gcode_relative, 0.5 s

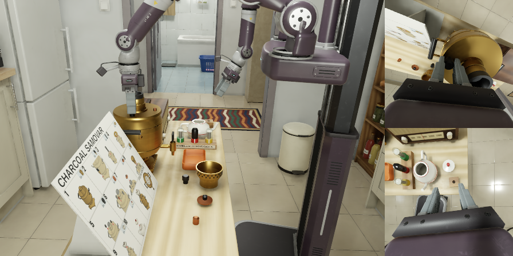R 343 -258 185, 47 17 -87, 35 -94 0, 46. L 555 275 255, 0 0 -100, 38 -93 0, 23. Base. Camera 122 1208 608, 21 -90 -38, -97 -24 2

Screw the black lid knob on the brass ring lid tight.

T2 G91 G1 X0.1 Y0.0 Z0.0 A0.0 B0.3 C0.0 S38.4
